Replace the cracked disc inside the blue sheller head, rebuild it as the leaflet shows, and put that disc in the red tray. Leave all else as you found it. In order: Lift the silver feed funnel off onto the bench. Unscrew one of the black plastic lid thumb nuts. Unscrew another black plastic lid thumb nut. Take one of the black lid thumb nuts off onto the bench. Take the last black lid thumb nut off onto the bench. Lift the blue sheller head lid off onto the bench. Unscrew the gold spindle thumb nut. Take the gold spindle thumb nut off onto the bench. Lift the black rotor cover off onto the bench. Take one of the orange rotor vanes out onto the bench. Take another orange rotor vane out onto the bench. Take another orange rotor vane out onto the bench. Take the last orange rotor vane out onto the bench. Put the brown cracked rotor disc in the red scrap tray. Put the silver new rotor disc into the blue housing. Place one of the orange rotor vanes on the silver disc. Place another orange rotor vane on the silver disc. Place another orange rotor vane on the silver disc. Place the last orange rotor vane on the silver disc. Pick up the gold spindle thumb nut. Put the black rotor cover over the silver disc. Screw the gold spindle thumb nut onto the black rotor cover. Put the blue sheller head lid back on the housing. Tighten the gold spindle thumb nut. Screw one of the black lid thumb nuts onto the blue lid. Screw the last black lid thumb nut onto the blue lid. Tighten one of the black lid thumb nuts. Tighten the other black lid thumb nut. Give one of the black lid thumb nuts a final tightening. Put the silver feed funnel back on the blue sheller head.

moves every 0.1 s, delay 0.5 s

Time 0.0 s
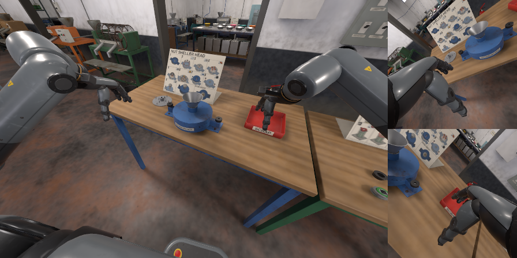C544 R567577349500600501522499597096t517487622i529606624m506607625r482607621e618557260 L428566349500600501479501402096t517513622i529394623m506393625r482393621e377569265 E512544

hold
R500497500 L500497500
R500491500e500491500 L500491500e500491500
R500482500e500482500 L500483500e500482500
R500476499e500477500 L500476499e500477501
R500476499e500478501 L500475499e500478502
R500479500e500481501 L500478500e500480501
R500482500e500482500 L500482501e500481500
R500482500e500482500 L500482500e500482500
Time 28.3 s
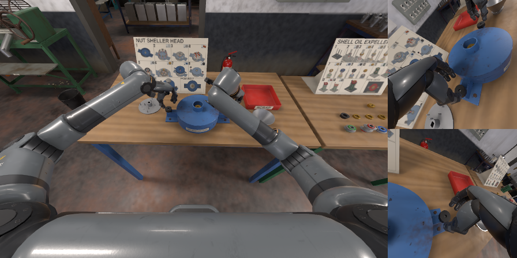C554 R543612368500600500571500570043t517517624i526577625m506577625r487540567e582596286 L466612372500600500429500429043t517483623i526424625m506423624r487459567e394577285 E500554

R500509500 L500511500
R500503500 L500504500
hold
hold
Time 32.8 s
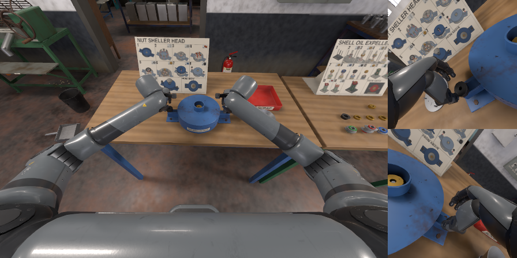C554 R543619373500600500505500600047t524515624i526578625m506578624r487540567e597592280 L463620376499600502495502400046t509484623i526422625m506422624r487460567e402588284 E500554

R472499506t500510500 L473501504
R473499491t505508500 L474500490t497496499
R479501480t507500500e501504496 L481501480t495501500
R494502475500500500500t507492501 L494502475t494507500
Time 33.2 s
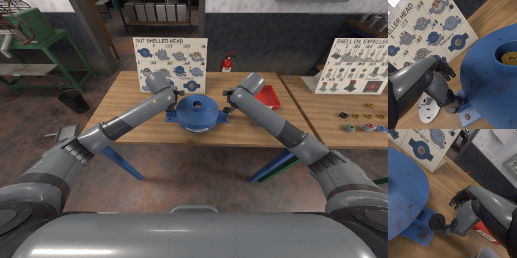C554 R548620379500600500506500600056t516506624i526578625m506578624r487540567e597590279 L469620381499600501494501400054t519492624i526422625m506422624r487460567e407588289 E500554

R510502475t504488502 L510502475t496512501
R524501485500501500500t500487501 L524500486t498513501
R531501497t497489501 L531500498t501511501e513501511
R528502511t494493500 L527500511t506504501
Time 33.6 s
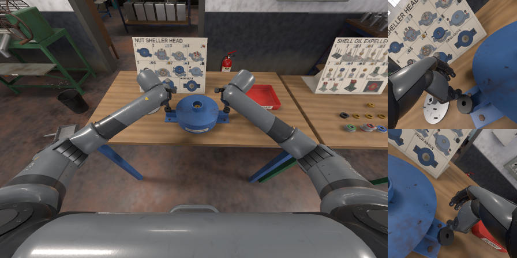C554 R540619379500600500505500600035t514527622i526578625m506578624r487540567e592590283 L461620382499600501495501400036t521474622i526422625m506422624r487460567e404586287 E500554

R518502522t494501500 L517501521t508497501
R501501524t495506500 L501501525t506490501
R484500520t497508500 L485501521t503488500
R474500508t498507500 L475500507t500490500
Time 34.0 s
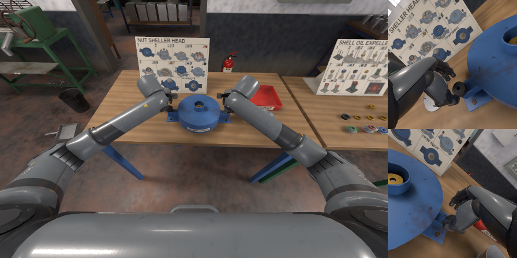C554 R544619373500600501505500600049t525513624i526578625m506578624r487540567e598591279 L465620376499600501495501400051t510489623i526422625m506422624r487460567e403588285 E500554

R471499496t503507500 L471499494t497494500
R476499483500500500500t507502500 L478500483
R487501475t508494501 L489502475t495505500
R505502475t505487502 L505502475t496510501
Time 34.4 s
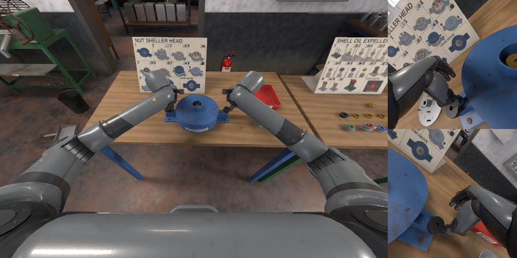C554 R547619380500600500506500600053t514509623i526578625m506578624r487540567e596589280 L468620383499600501495501400052t520490624i526422625m506422624r487460567e407587290 E500554

R521501480t502487502 L520501481t498512501
R529501493500501500500t499488501 L529500495t500510500
R529502507t496492500 L530500507t504506500
R520502519t494499500 L521500519500501500500t507499500e516495517
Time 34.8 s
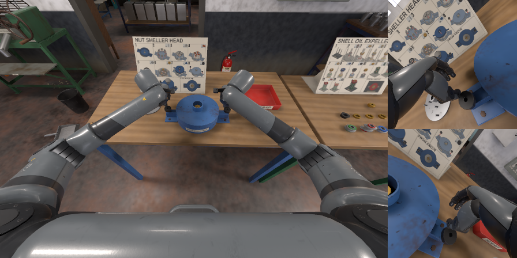C554 R539618378500600500505500600035t516527622i526578625m506578624r487540567e593590283 L460619380499600502495502400036t518474623i526422625m506422624r487460567e403586286 E500554

R506502524t494506500 L507501525t506491501
R490501521t496509500 L489501522t503489501
R477500513t499511500e486497515 L476501512t501489500
R472499500t503510500 L472500499500499500500t498492500
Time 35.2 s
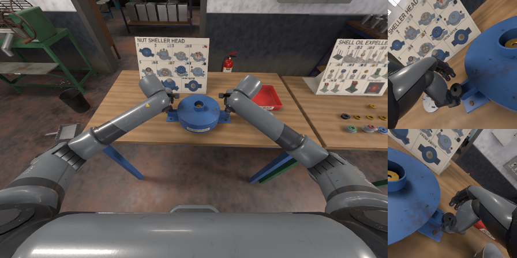C554 R546618373500600500506500600054t522508624i526578625m506578624r487540567e598592279 L467620376499600501494501400055t511494623i526422625m506422624r487460567e404588286 E500554

R473499487t507506500 L475500486t496497499
R484501477500500500500t508498500 L485501477t495503500
R499502473t506490501 L498502474t495509501
R516501479t503488501 L515502479500501500500t497512501
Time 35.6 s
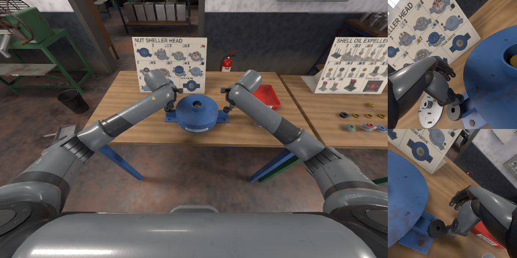C554 R546619381500600500506500600052t511509623i526578625m506578624r487540567e595590281 L467620384499600501494501400048t521487624i526422625m506422624r487460567e407586290 E500554

R527501489t499488501 L527501489t499511501
R530502503500501500500t496490501 L531500503t503509501
R526502514t494496500 L525500516500501500500t506502501
R513502522t494505500 L512501523t507494501
